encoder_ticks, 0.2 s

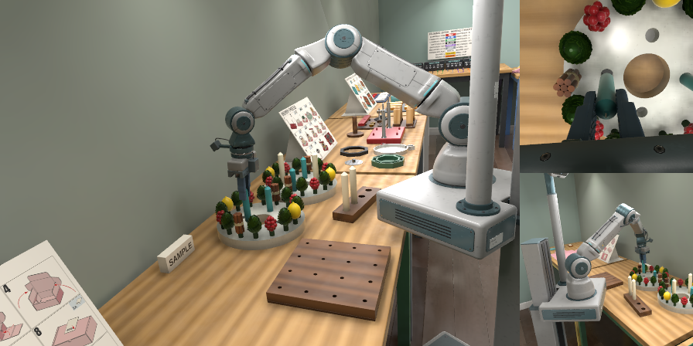R joints -31 49 36 83 -36 54 39, 429 487 146, 7 5 -100, 61 -79 1, 19. Torso joints 613. Base. Camera -548 968 559, 83 -46 -31, -52 -85 -12
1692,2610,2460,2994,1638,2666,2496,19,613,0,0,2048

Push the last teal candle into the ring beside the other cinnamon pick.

1697,2635,2465,3004,1608,2644,2517,0,613,0,0,2048
